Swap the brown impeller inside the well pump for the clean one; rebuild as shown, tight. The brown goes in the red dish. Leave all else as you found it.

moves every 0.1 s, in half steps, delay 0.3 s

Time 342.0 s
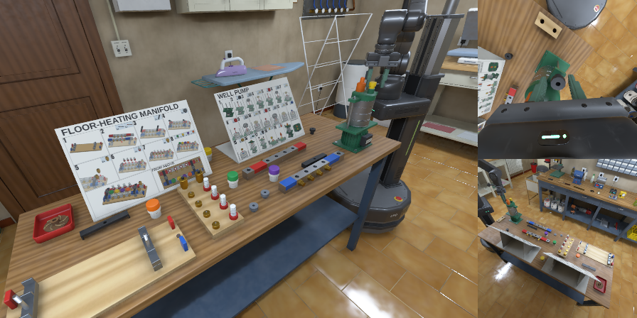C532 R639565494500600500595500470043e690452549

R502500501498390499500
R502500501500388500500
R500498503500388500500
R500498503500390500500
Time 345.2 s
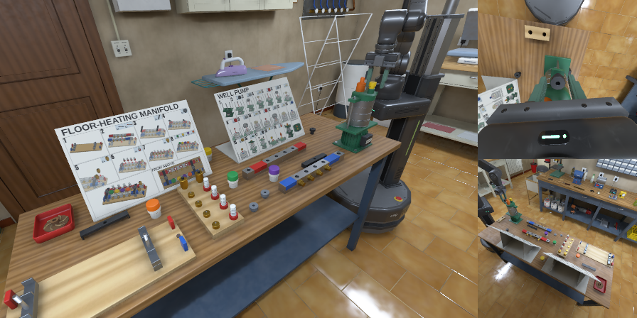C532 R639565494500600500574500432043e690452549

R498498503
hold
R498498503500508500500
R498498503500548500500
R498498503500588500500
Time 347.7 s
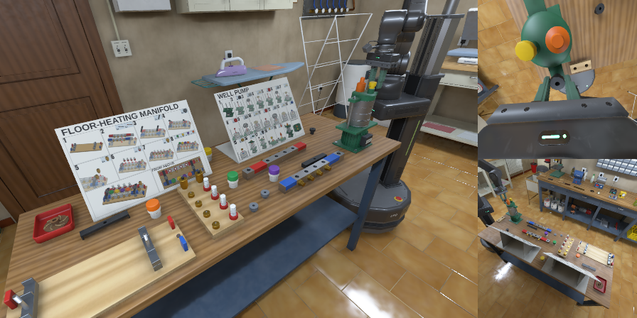C532 R639566493500600500460500592028e689452549

R500498503500612500500
R500498503500612500500
R500498503500612500500
R500498503500612500500
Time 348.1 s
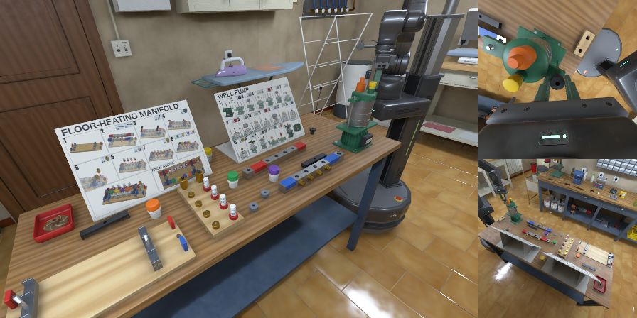C532 R639566494500600500551500586028e690452549

R500500503500610500500
R500500503500602500500
R500498503500564500500
R500498503500524500500
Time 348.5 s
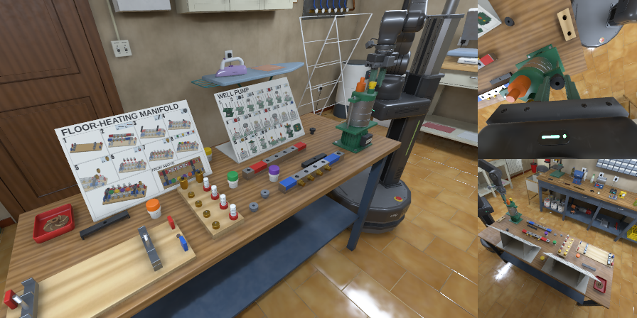C532 R639566494500600500598500519028e689452548

hold
hold
hold
hold
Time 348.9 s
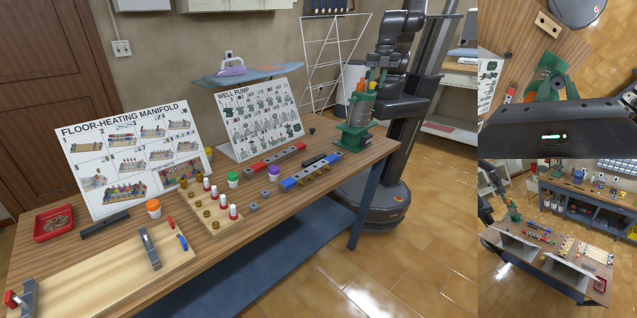C532 R639566494500600500596500471028e689452548

R499498504
hold
hold
R499498504500500500515
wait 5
R500498500500476500500
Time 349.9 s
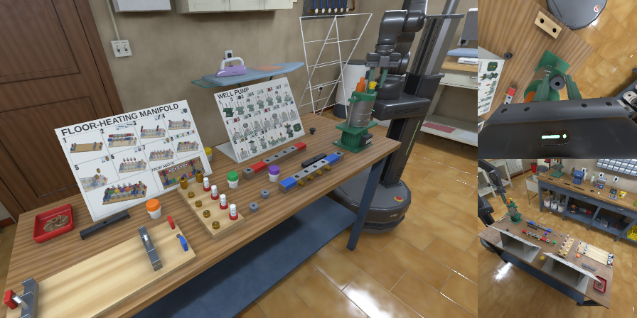C532 R639566494500600500595500470042e689452548

R502498501500430500500
R500500503500400500500
R500500503500390500500
R499500502500390500500
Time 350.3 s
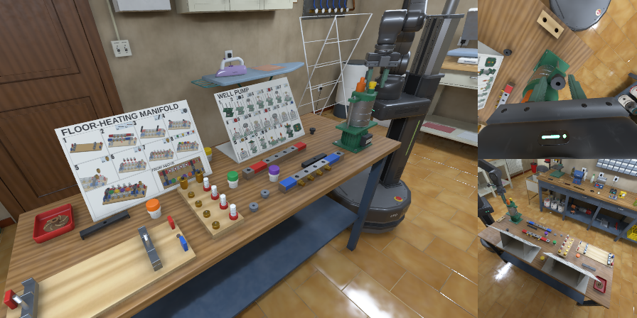C532 R639566494500600500597500477043e689452549

R502498501498390499500
R502498501498390499500
R500498503500388500500
R499500502500388500500
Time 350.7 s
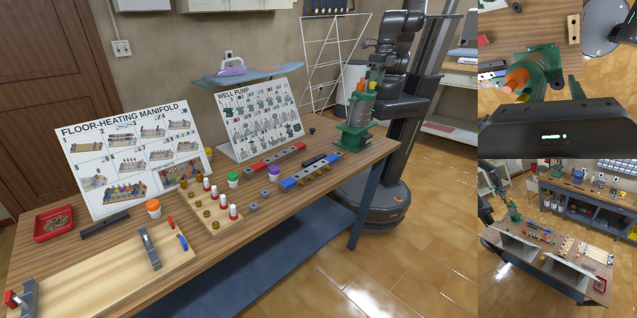C532 R639566494500600500579500561043e689452549

R499500502500390500500
R500500503500390500500
R502498501500390500500
R502498501500390500500
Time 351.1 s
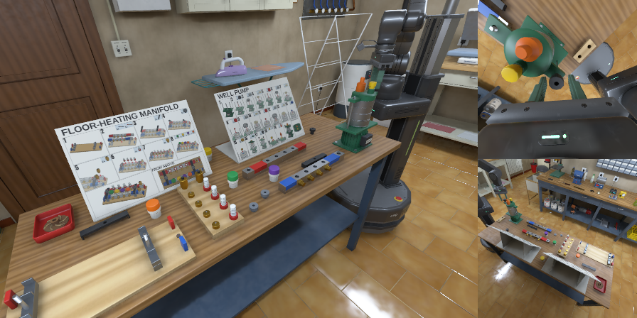C532 R639566494500600500507500600043e689452549

R500500503500390500500
R500500503500388500500
R499498502500388500500
R500498500500390500500
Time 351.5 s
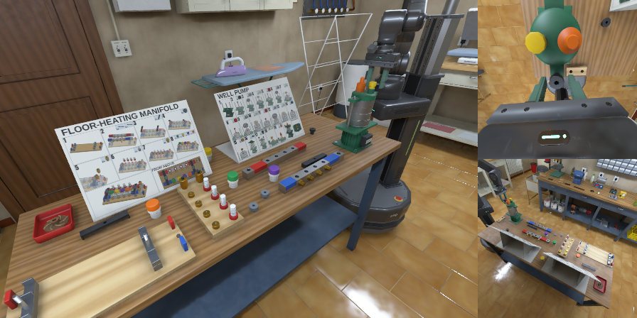C532 R639566494500600500431500573043e689452549

R502500501500390500500
R500500503500390500500
R500498503500390500500
R500498503500390500500
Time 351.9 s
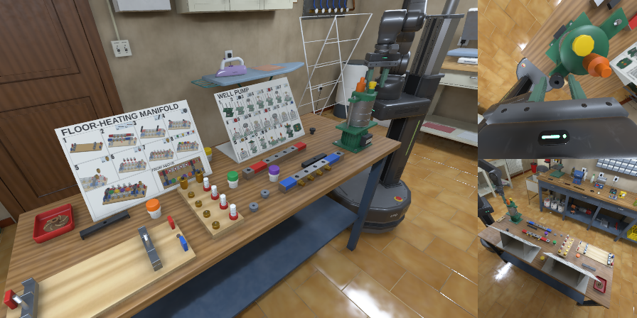C532 R639566494500600500400500498043e689452549

R500500503499388502500
R500500503499388502500
R502498501500390500500
R500498500500390500500
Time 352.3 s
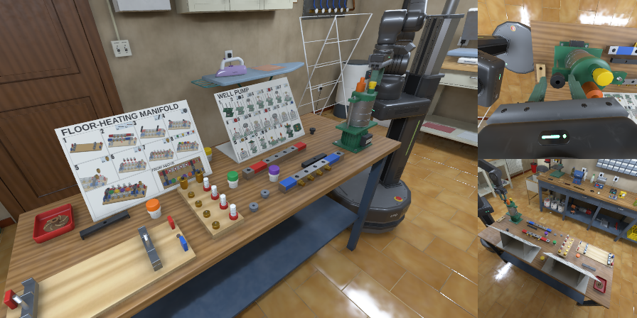C532 R639565494500600500427501432043e689452549

R499500502500390500500
R500500503500390500500
R500498503500390500500
R502498501500414500500
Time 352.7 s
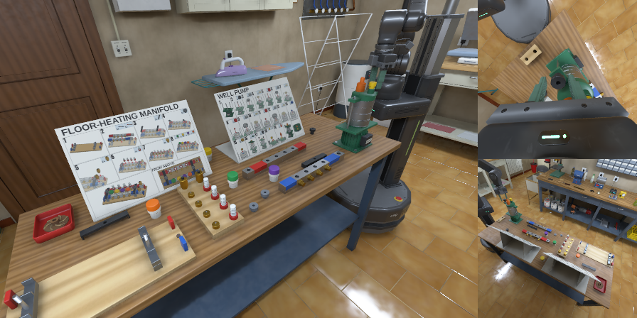C532 R639566494500600500512500401043e690452549

R502500501500458500500
hold
R499498502
R499498502500500500460
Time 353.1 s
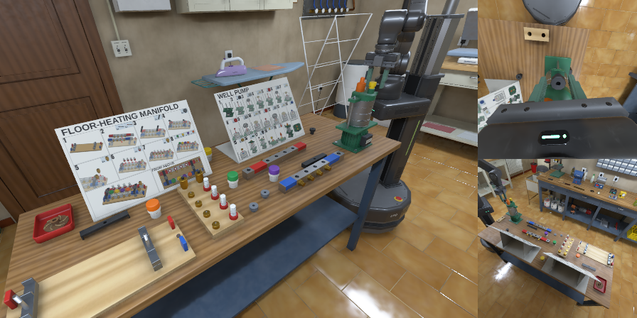C532 R639566494500600500573500431043e690452549

R500500503500500500460
R500500503500500500460
hold
R498498503500500500470
